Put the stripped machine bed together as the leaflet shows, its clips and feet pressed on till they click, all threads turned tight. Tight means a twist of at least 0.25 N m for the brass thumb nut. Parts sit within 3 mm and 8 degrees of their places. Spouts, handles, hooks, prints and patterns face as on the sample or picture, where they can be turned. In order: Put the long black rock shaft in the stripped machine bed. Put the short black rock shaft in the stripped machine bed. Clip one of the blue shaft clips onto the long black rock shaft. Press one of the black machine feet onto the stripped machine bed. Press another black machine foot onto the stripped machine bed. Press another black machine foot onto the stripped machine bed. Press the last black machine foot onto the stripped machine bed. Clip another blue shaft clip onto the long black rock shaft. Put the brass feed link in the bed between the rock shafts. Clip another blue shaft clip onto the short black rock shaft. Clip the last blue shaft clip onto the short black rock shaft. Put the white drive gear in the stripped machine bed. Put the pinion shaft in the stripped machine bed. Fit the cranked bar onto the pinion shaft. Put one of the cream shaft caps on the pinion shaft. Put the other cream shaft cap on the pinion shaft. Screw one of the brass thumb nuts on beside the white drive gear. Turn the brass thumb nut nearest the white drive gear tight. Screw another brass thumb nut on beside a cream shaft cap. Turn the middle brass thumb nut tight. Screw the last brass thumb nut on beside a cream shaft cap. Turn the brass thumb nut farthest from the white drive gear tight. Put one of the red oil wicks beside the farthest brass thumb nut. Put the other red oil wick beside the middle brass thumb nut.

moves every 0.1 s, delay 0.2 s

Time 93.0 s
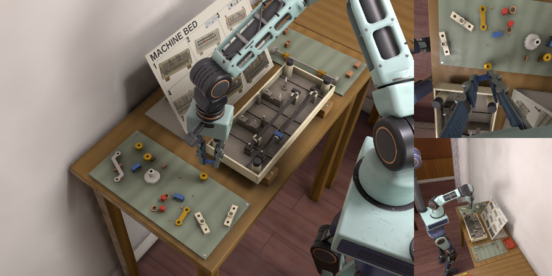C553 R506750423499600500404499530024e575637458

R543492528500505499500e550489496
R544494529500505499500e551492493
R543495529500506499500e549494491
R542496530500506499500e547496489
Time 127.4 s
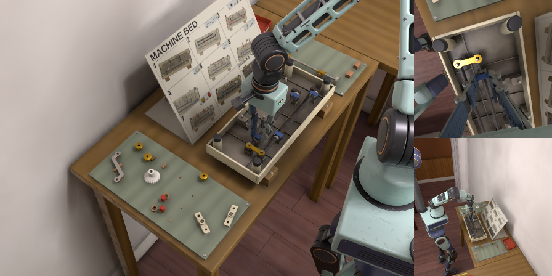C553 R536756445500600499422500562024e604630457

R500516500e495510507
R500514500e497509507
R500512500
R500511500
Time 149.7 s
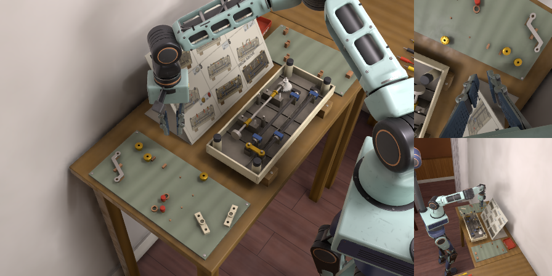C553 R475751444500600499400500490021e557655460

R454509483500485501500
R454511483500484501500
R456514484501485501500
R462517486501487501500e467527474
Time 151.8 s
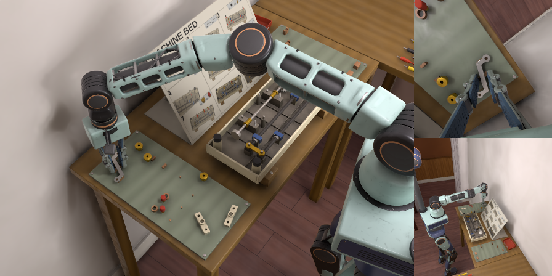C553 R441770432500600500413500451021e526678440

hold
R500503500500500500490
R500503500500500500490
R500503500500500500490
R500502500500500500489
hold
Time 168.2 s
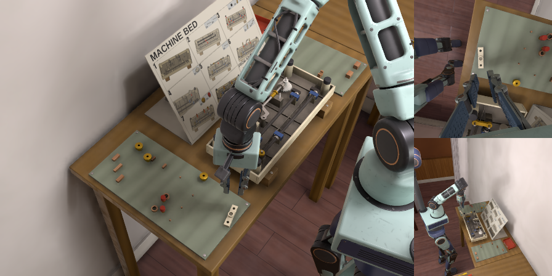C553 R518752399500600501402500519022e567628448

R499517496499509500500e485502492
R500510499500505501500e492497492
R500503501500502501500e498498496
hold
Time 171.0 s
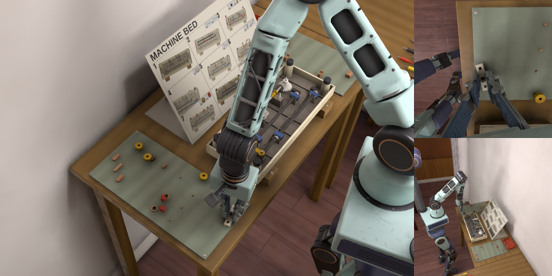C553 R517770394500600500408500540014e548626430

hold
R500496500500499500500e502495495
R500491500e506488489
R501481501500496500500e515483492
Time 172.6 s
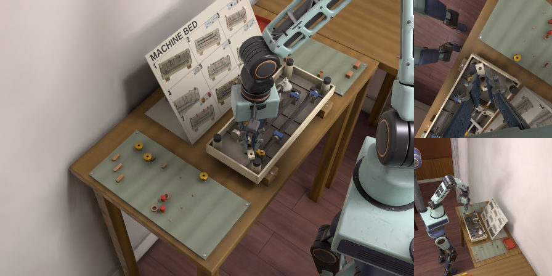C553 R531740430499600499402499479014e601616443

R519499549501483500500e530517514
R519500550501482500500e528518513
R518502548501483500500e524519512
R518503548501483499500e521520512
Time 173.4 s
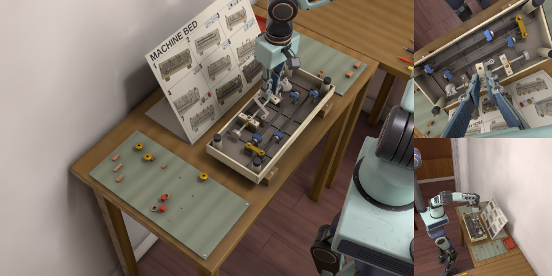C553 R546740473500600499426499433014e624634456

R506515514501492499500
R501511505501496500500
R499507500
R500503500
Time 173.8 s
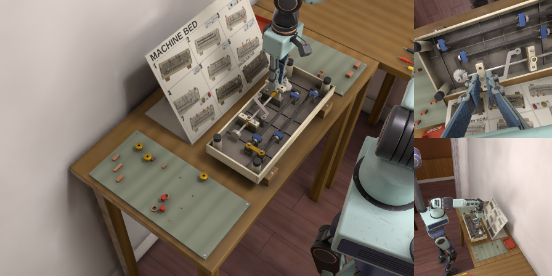C553 R550746483500600499437499422014e626639459

hold
hold
hold
hold
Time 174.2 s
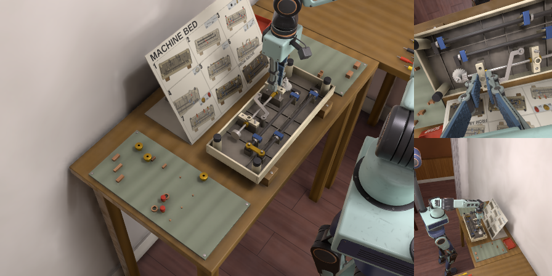C553 R550748483500600499438499422014e626640459

hold
R499500500
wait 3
R500501499
R499503499
R499504499
R500504500
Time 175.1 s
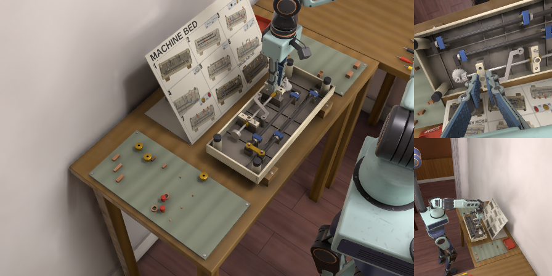C553 R550748483500600499438499422014e625640459

R501507500
R500511500
R500513500e499508505
R500512500e500509505
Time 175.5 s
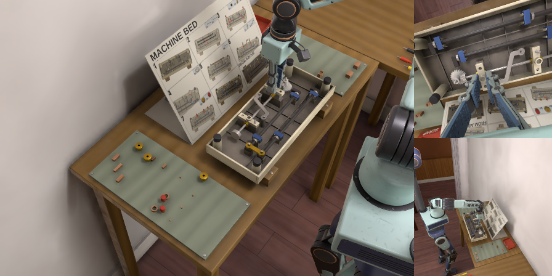C553 R550751483499600499438499422014e625642461

R500507500
R500502500
hold
hold
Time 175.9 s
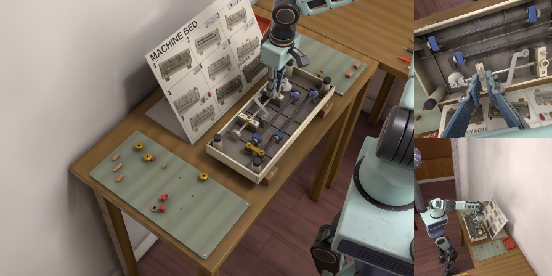C553 R550754483500600500438499422014e624644462

R500502500500500500510
R500502500500500500508
hold
hold
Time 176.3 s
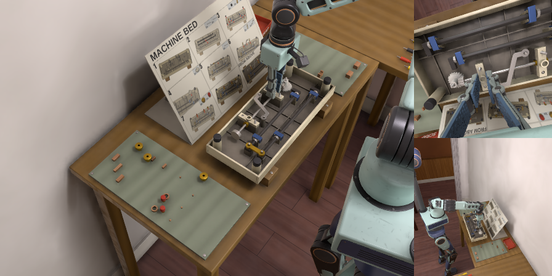C553 R549754483500600500438500421022e624643462

R500499500
R500493500
R500485492499498500500
R500480477500496500500
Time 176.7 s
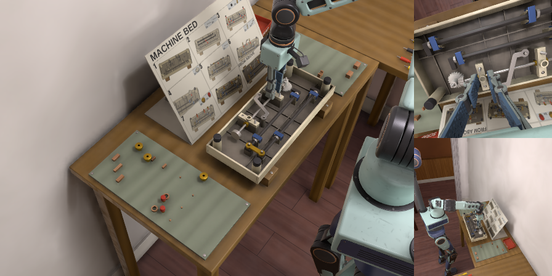C553 R549753483500600500438500421022e624643461

R497481463500495500500e504482487
R492487453500494500500e499485490
R487494451499494500500e490487494
R482498449499493500500e482488497
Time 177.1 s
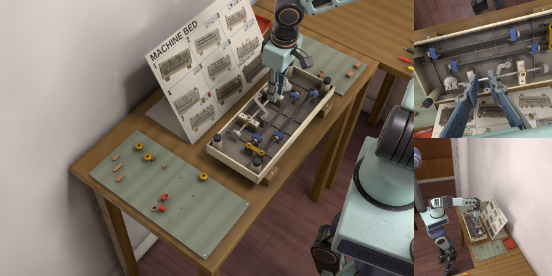C553 R549746471500600500443500418022e626637457

R477500451499493500500e474492502
R472501454499494500500e467495505
R467502457499494500500e460499508
R464504461500494500500e455502508
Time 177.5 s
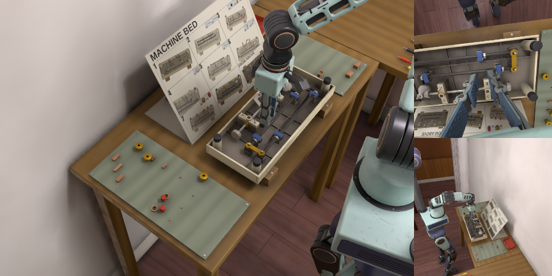C553 R539745447500600500452500412022e614631456

R461506465499493500500e451506508
R457507469499493501500e448510506
R454510474499494501500e448514506
R453514477500494501500e447519504
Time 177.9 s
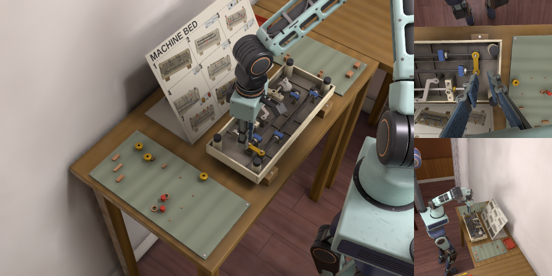C553 R522748431500600500462500408022e592633459

R457519484500494501500
R464525489500494501500
R474525495500495501500
R487520498500497501500
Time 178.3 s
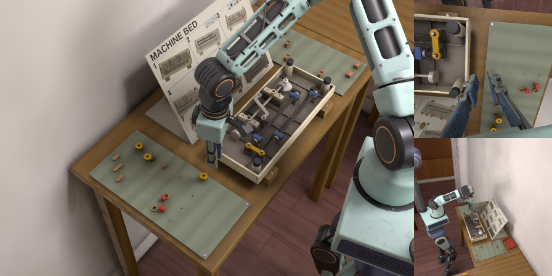C553 R505754423501600500469500405022e574640460

R497513500
R500507501e499506503
hold
hold
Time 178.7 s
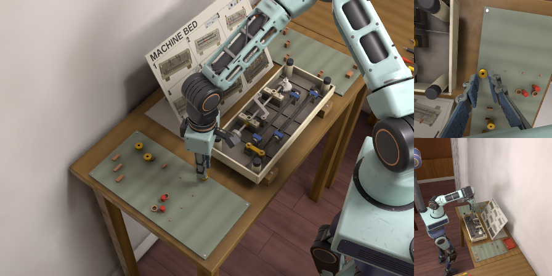C553 R500762422500600500473500404022e564646460

R500500500
hold
hold
R500504500500500500514
R500509500
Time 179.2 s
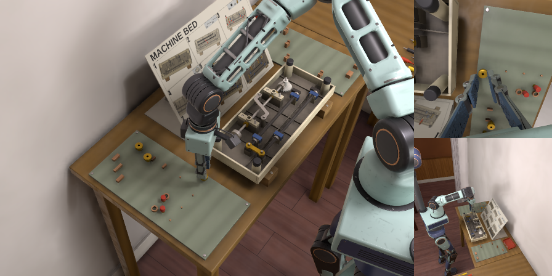C553 R500763422500600500473500404022e565647460

R500513499
R500514499
R500511500
R500506500
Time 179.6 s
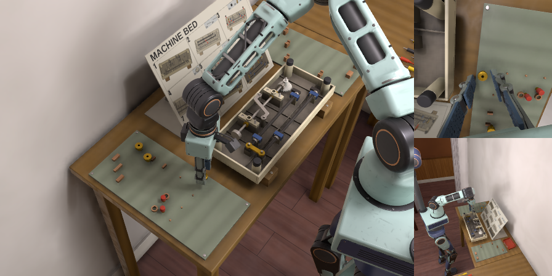C553 R500767422500600500473500404036e563649460

hold
R500501500
hold
hold
R500499500500500500464
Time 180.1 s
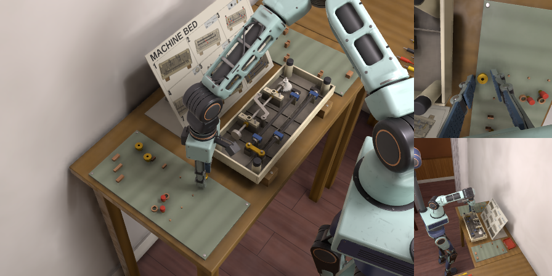C553 R500770422500600500473500404036e562650461

hold
R500500500
hold
hold
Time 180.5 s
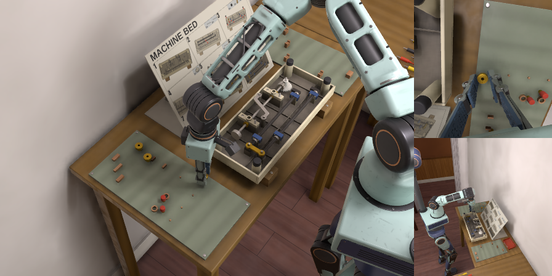C553 R500769422500600500473500404021e562650460

hold
R500499500
R500494500500499500500
R501486501500498500500e507495501
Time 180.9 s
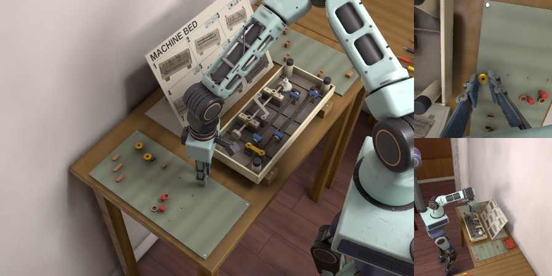C553 R500769422500600500473500404020e562650460

R505474502500493500500e516489501
R512464503500487500500e525482500
R523462507500484500500e536478501
R533465512500483499500e545479502
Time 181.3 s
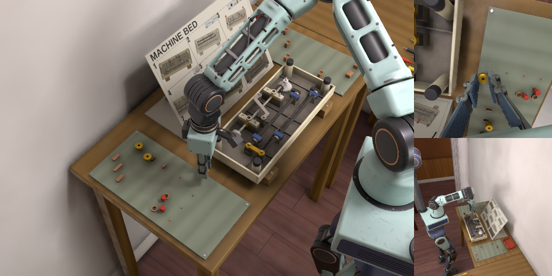C553 R502759423499600500484500401020e569645461

R539472518500482499500e551485503
R543478522500481499500e556490503
R544483525499481499500e557495502
R543487529500482499500e556500500
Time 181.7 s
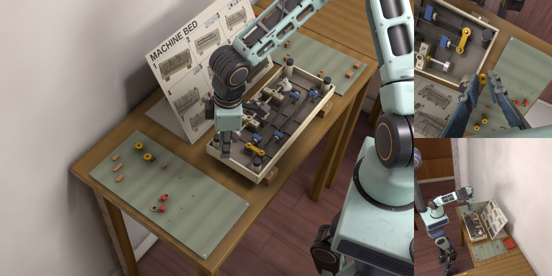C553 R516747429499600500507500400020e585638461

R541491532500482499500e555505498
R539493535500482499500e551508495
R536494537500482499500e548511495
R534496540501482499500e544513494
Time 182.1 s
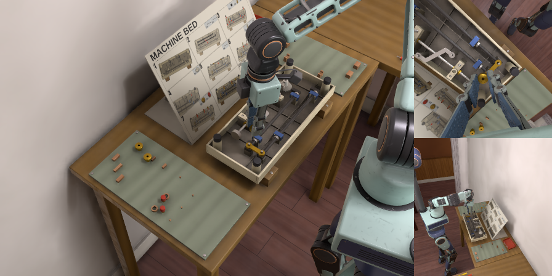C553 R536741444499600499538499407020e617639461

R531497543501482499500e538515494
R529498545501481499500e533515494
R525500546501482500500e523517497
R522501548501482500500e518517499
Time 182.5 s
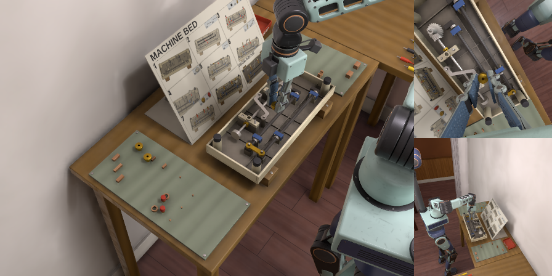C553 R549739460499600499559500419020e631644459

R518503549501481499500e511517503
R514506549501481499500e504517506
R510510547501483500500e499518508
R506513539501485500500e496517509
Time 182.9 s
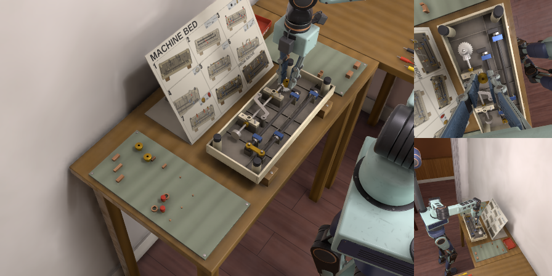C553 R558740481500600499579500439020e640652459

R502515525501489500500e496514508
R499513511501494500500
R499509503
R499505501501499500500
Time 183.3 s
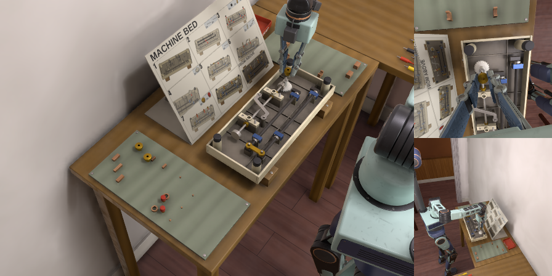C553 R560746496500600499589500455020e640660463

hold
hold
R500500499
hold
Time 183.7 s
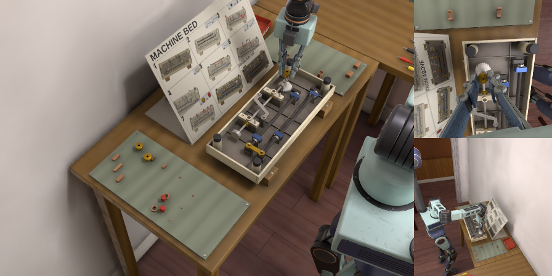C553 R560748496500600500590500457020e639661463

hold
R500501500
R500502499
R500503499
R500504500
R500504500
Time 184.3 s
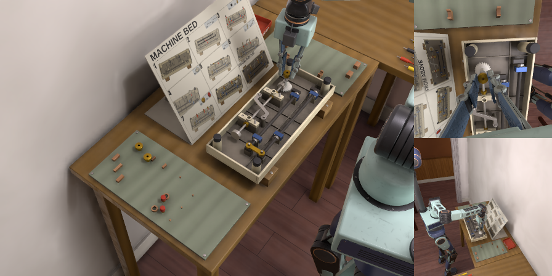C553 R560749496500600500590500457020e639661463

R500505500
R499505500
R499504500500503500500
R500503500500522500500e499499500
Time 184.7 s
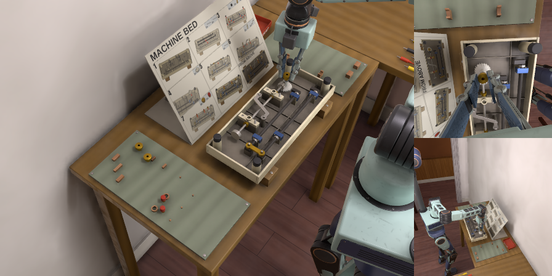C553 R560751496500600500590500456020e639662464

R500502499500541500500
R500502499500550500500e496491499
R500502499500552500500
R500502499500552500500e496489498
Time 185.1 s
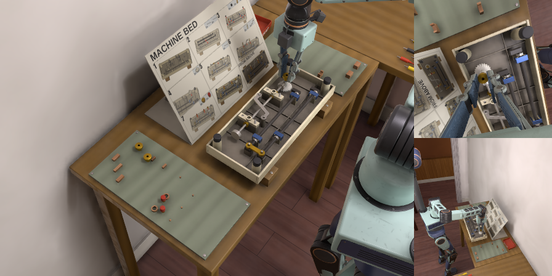C553 R560751496500600500557500418020e638659463

R500502499500552500500
R500502499500553500500e495489498
R500502499500552500500
R500502499500552500500e493487497
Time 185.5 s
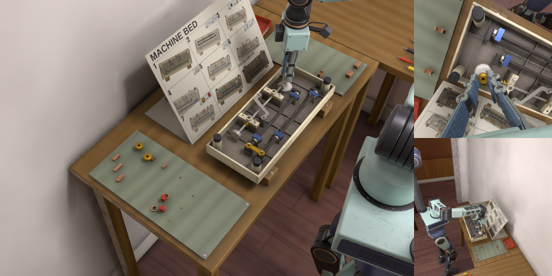C553 R560751496500600500483500402020e636654462

R500501499500551500500
R500501499500553500500e492487497
R500501499500552500500
R500501499500551500500e491486497
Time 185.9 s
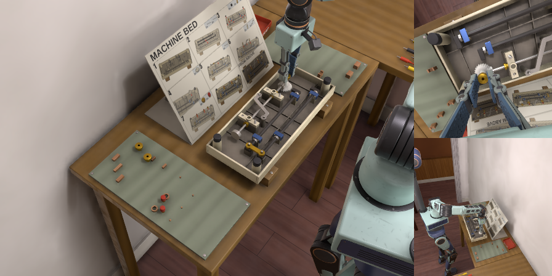C553 R560751496500600500418500443020e633648461

R500501499500551500500
R500501499500552500500e489486496
R500501499499552500500
R500501500500551500500e488486495
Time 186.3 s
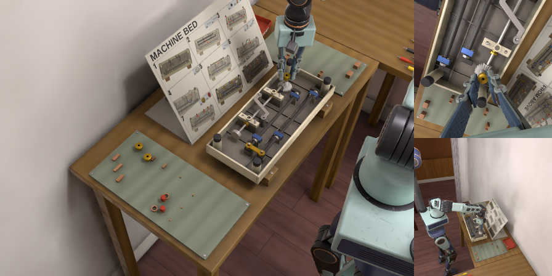C553 R560751496500600500401500517020e629642459

R499501499500552500500
R499501499500552500500e486485495
R499501500500552500500
R499501500500552500500e486486494
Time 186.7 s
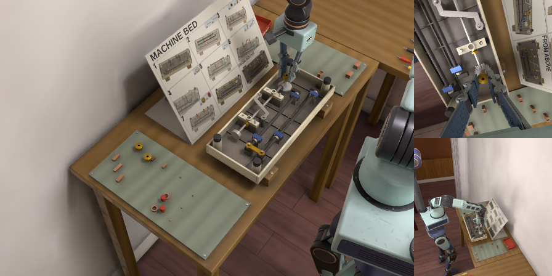C553 R560751496500600500442500581020e623635457

R499501500500552500500
R499501499500551500500
R499501499500547500500e468478488
R499500500500530500500
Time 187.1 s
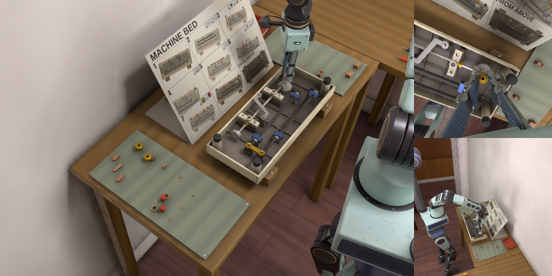C553 R560752496500600499516501599020e615629454

hold
R499500500500501500500
hold
R499500500500500500510
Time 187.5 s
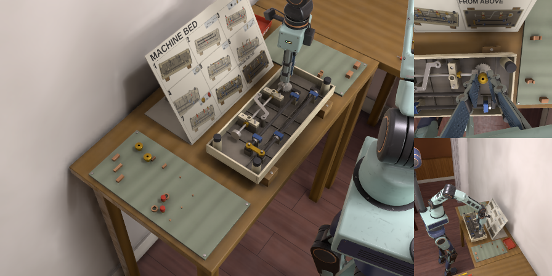C553 R560752496500600499542501591020e609624451

hold
hold
hold
R500500500500496500500e497498498
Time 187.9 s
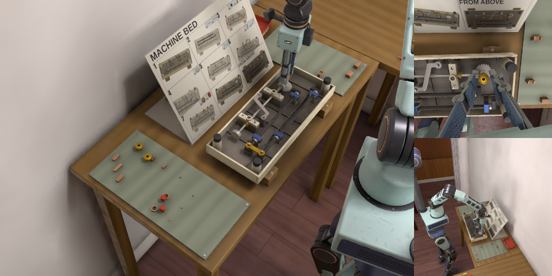C553 R560752496500600499542501591030e609625451

R500500500500476500500e498498499
R500500500500456500500
R501500500500447500500
R501500500500445500500e519512507
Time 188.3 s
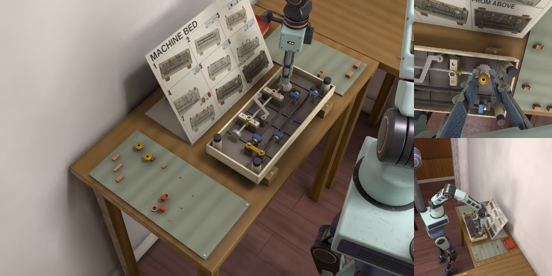C553 R560751496500600499519501598030e608624451

R500500500500445500500
R500501500500445500500e519515507
R500500500500445500500
R500500500500444500500e518516507
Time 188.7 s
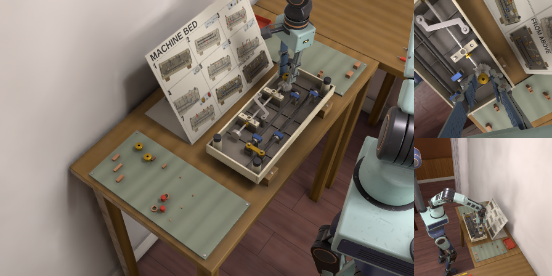C553 R560752496500600500440500580030e615628454

R500500500500446500500
R500500500500445500500e517517507
R500500500500446500500
R500501500500445500500e514517506
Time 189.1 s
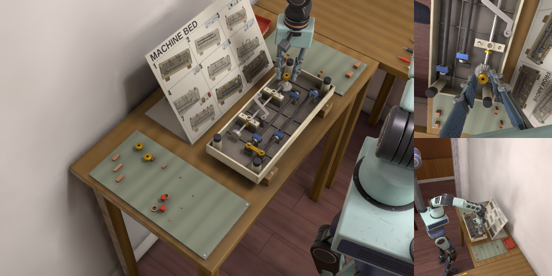C553 R560751496500600500400500498030e625637457

R500500500500445500500
R500500500500446500500e512517505
R500500500500445500500
R500500500500445500500e510517505
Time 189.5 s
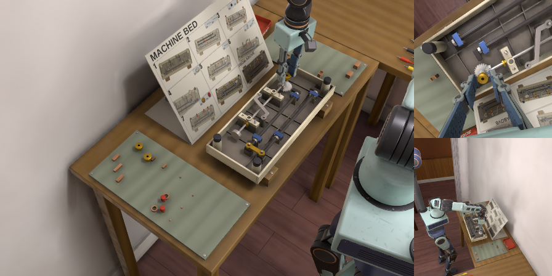C553 R560751496499600500426499432030e629642459

R500500500500446499500
R500500500500445499500e507516505
R500500500500445500500
R501501500500445500500e508515503
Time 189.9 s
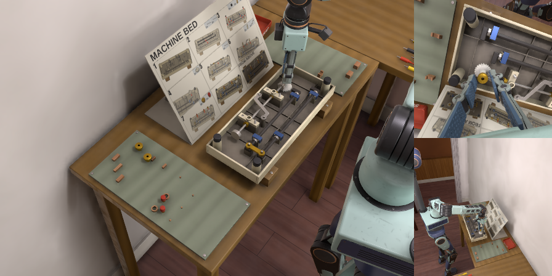C553 R560751496500600499512499401030e634651462

R500500499500446500500
R500500500500445500500e506514503
R500500500500445500500
R500500500500446500500e506514502
